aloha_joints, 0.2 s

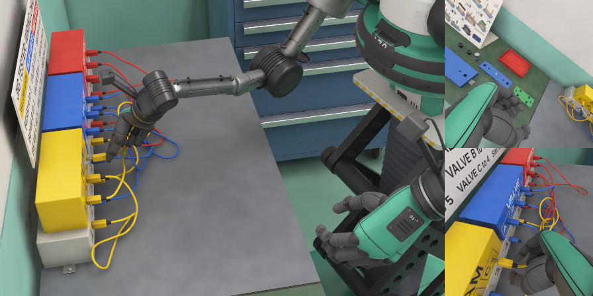R joints 34 6 -17 86 -21 -99 131, 604 -245 115, 60 7 -80, -29 -91 -29, 9, tips 15 30 124, 15 65 125, 6 43 74, -10 40 66, -21 39 60. L joints 53 112 -52 127 119 -35 63, 422 304 318, 14 -81 -57, -81 -42 40, 25, tips 15 -26 124, 21 -67 126, 4 -67 125, -12 -68 122, -27 -69 109. Torso joints 273. Base. Camera 805 795 939, -32 -71 -62, -90 43 -3
[0.923, 1.955, -0.911, 2.211, 2.068, -0.616, 1.104, 0.26, 0.015, -0.026, 0.124, 0.021, -0.067, 0.126, 0.004, -0.067, 0.125, -0.012, -0.068, 0.122, -0.027, -0.069, 0.109, 0.594, 0.108, -0.292, 1.494, -0.360, -1.731, 2.294, 0.09, 0.015, 0.030, 0.124, 0.015, 0.065, 0.125, 0.006, 0.043, 0.074, -0.010, 0.040, 0.066, -0.021, 0.039, 0.060, 0.273, 0.000, 0.000, 0.000]

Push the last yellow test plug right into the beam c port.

[0.924, 1.955, -0.910, 2.211, 2.069, -0.617, 1.104, 0.27, 0.015, -0.026, 0.124, 0.021, -0.066, 0.126, 0.004, -0.067, 0.125, -0.012, -0.068, 0.122, -0.027, -0.070, 0.109, 0.595, 0.113, -0.297, 1.496, -0.355, -1.734, 2.299, 0.10, 0.014, 0.030, 0.124, 0.014, 0.065, 0.125, 0.006, 0.043, 0.074, -0.010, 0.040, 0.065, -0.021, 0.039, 0.060, 0.272, 0.000, 0.000, 0.000]
